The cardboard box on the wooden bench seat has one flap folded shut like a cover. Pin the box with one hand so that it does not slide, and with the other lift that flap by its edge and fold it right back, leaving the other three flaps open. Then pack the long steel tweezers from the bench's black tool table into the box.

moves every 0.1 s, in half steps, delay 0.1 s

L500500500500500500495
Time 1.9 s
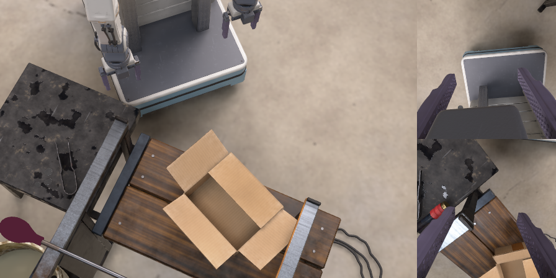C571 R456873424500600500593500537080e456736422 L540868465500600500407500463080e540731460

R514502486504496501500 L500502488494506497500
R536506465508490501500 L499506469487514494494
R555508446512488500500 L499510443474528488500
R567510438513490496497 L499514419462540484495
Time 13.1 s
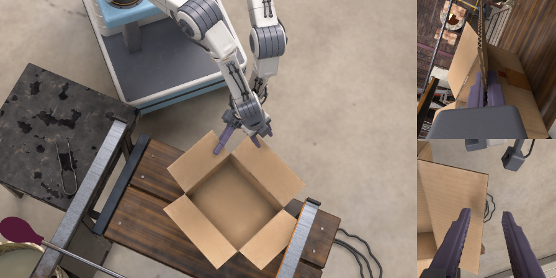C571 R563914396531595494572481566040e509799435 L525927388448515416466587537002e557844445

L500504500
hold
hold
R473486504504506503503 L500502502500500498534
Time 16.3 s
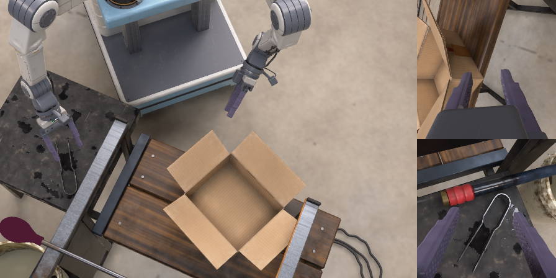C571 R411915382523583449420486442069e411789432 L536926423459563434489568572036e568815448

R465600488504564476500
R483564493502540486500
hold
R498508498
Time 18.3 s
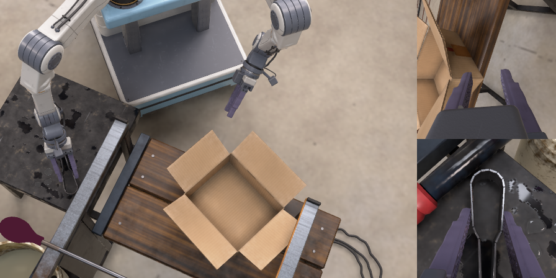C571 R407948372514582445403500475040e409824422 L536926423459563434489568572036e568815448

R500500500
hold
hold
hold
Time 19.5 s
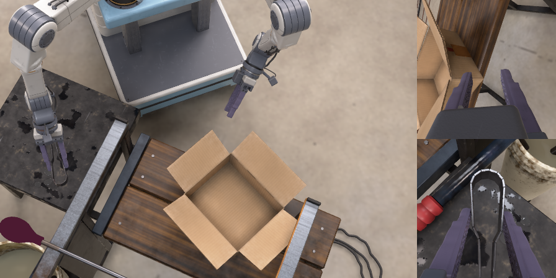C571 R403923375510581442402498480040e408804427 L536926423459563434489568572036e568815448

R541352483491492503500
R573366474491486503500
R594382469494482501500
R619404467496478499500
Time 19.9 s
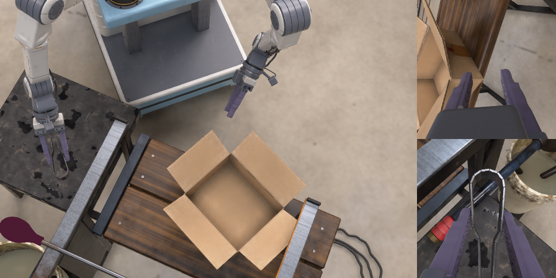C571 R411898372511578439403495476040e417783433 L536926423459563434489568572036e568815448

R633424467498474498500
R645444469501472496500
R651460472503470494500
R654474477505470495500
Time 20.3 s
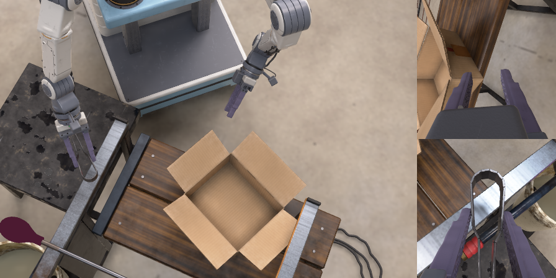C571 R434886366521578441408496461039e431772436 L536926423459563434489568572036e568815448

R657486479507470495500
R657498481509472495500
R657510483511472498500
R655520485511474498500
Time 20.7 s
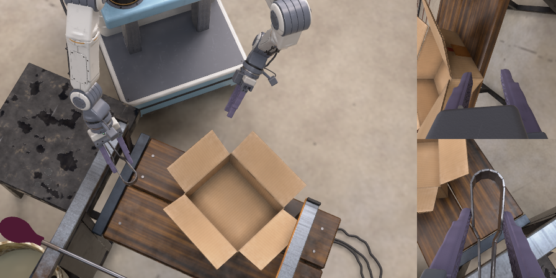C571 R461884363533580449416500446039e444770434 L536926423459563434489568572036e568815448

R653528485510474500500
R651536484510478500500
R649544482510480502500
R644554477510484504500
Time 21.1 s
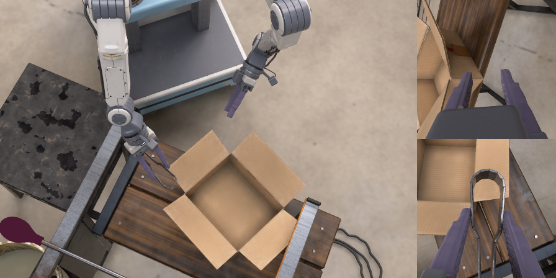C571 R487889361539583460425504434039e458775428 L536926423459563434489568572036e568815448

R640560472507486505500
R635566470505490505500
R631570465501494504500
R628574460497498504500
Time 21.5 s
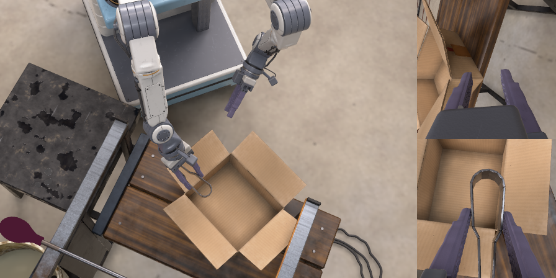C571 R512900357540586467430505429039e473786422 L536926423459563434489568572036e568815448

R625578456495502503500
R624578451492506501500
R618578449488508498500
R605568452487508496500
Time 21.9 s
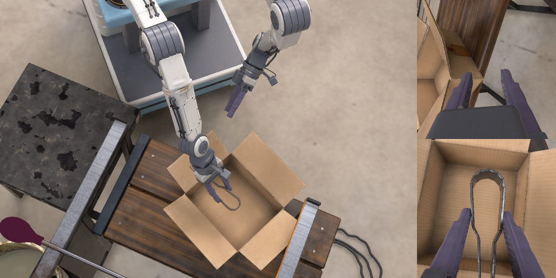C571 R534914350538586465429502429039e487803418 L536926423459563434489568572036e568815448

R585554461489508494500
R553532474491506494500
R525514486
hold
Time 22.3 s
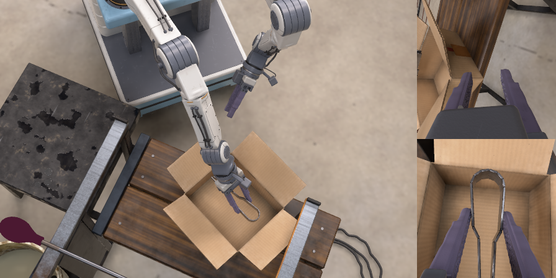C571 R548923345539582458427500432039e496821419 L536926423459563434489568572036e568815448

hold
hold
hold
hold
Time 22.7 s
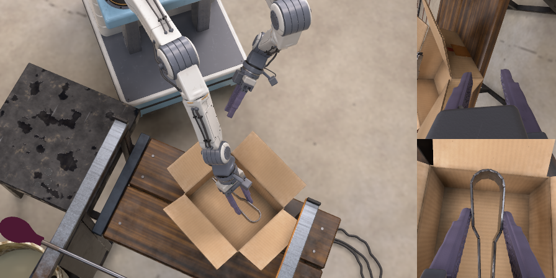C571 R548923344539582457427500432039e496822419 L536926423459563434489568572036e568815448

hold
R498498498
hold
hold
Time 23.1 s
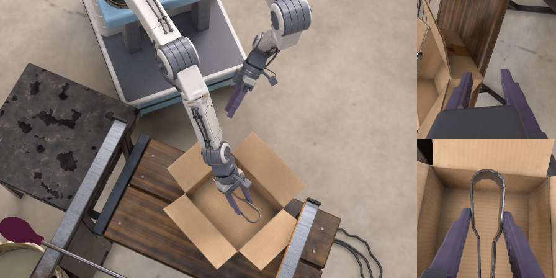C571 R548923344539582457427500432039e496822419 L536926423459563434489568572036e568815448

hold
R500524502502500500500
R502552502
R502586502
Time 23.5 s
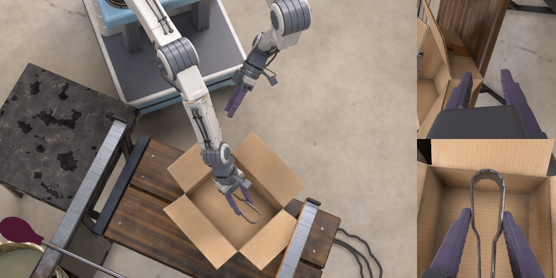C571 R548925344539582458427500432039e496823418 L536926423459563434489568572036e568815448

R502602500
R500602500
R500592500
R500568500
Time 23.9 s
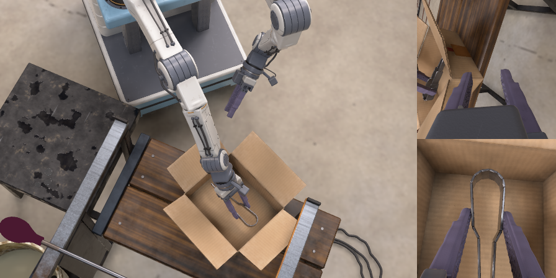C571 R548942344539582458427500432039e496839419 L536926423459563434489568572036e568815448

R500548500
R500528500
R500516500
hold
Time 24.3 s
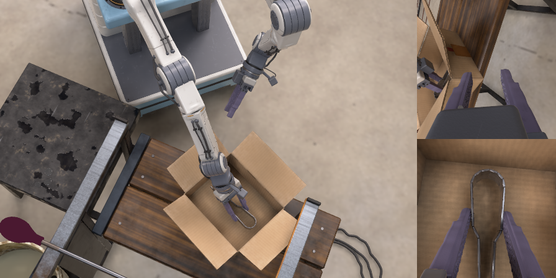C571 R548950344539582458427500432039e494853421 L536926423459563434489568572036e568815448

R500502500
hold
R500500500
hold
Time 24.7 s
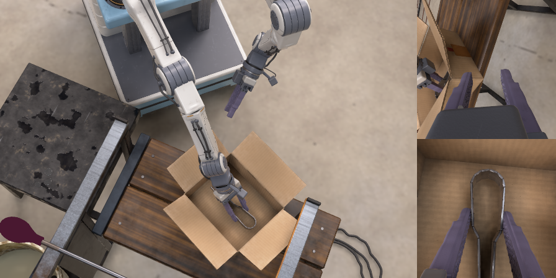C571 R548951344539582458426500432039e494854422 L536926423459563434489568572036e568815448

hold
R500502500500500500527
hold
hold
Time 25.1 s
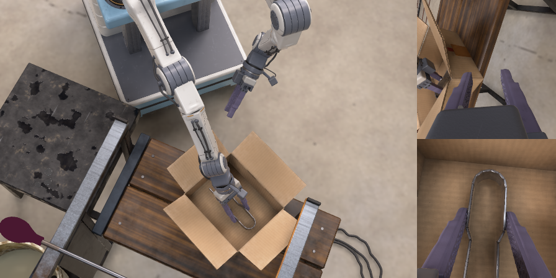C571 R548951344539582458427500432063e494854422 L536926423459563434489568572036e568815448

R500500500
R500496500
R500484500
R500464500
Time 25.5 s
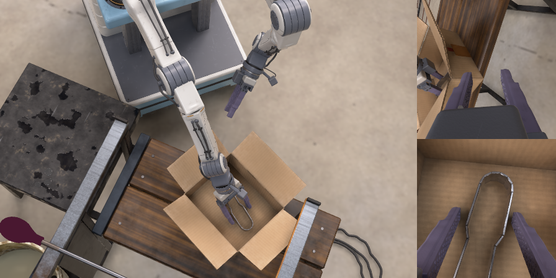C571 R548951344539582458427500432066e494855422 L536926423459563434489568572036e568815448

R498432502
R495402503
R490380511
R485372518
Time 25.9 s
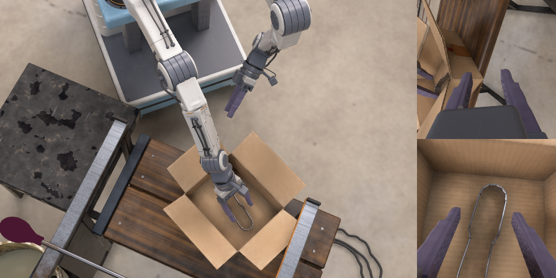C571 R548939344539582458426500432066e496841419 L536926423459563434489568572036e568815448

R480372525
R475378528
R473394530
R475416528
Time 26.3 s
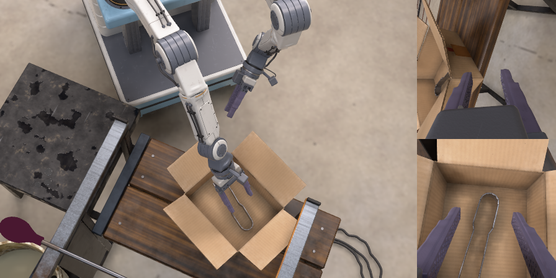C571 R544917348539582458426500432066e495815419 L536926423459563434489568572036e568815448

R482450521
hold
hold
hold
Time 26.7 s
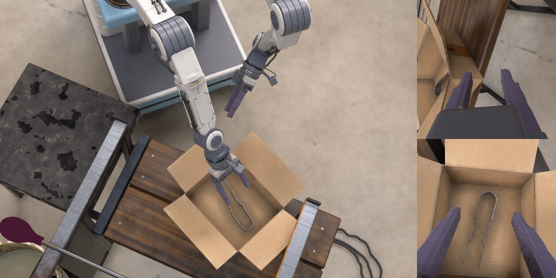C571 R541909351539582458426500432066e493803421 L536926423459563434489568572036e568815448

hold
hold
hold
R502500502
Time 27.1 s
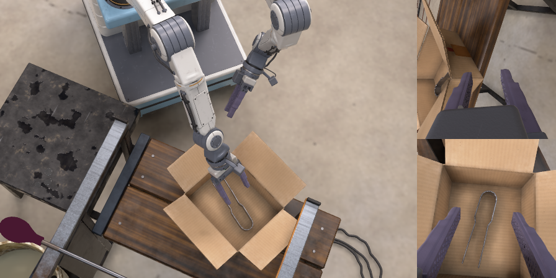C571 R541909351539582458427500432066e493803421 L536926423459563434489568572036e568815448

hold
hold
hold
hold
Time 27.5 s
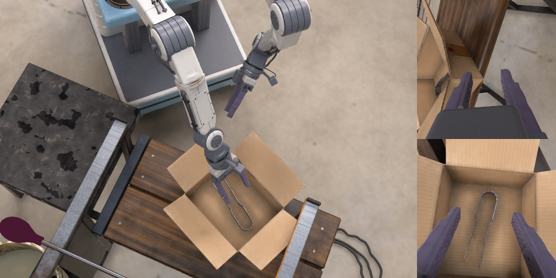C571 R542909351539582458427500432066e493803422 L536926423459563434489568572036e568815448

hold
hold
hold
hold
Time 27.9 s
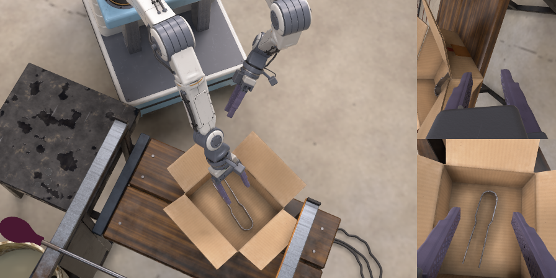C571 R542909351539582458427500432066e493803422 L536926423459563434489568572036e568815448

hold
hold
hold
hold
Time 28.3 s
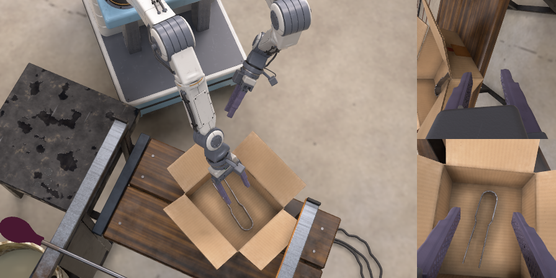C571 R542909351539582458427500432066e493803422 L536926423459563434489568572036e568815448

hold
hold
hold
hold
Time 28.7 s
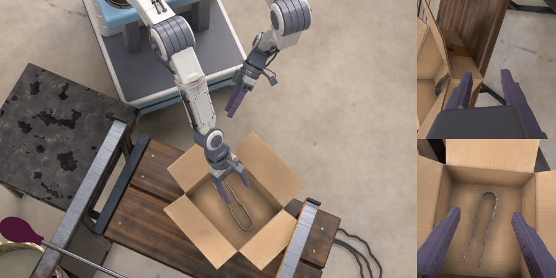C571 R542909351539582458427500432066e493803422 L536926423459563434489568572036e568815448

done
